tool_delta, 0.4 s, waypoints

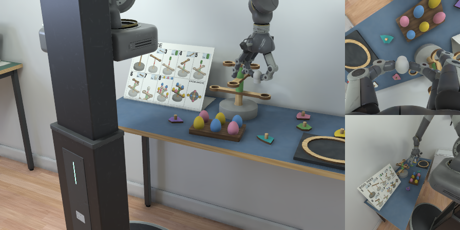R 321 443 1386, 0 100 0, -57 0 82, 29, tips 0 -28 158, 30 95 176, 0 24 160, -30 102 174. Base. Camera 668, 0 39 92, 100 1 0

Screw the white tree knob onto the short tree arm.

R464578456500500472486t500505498i500500500m500492497r500498501 B500500500
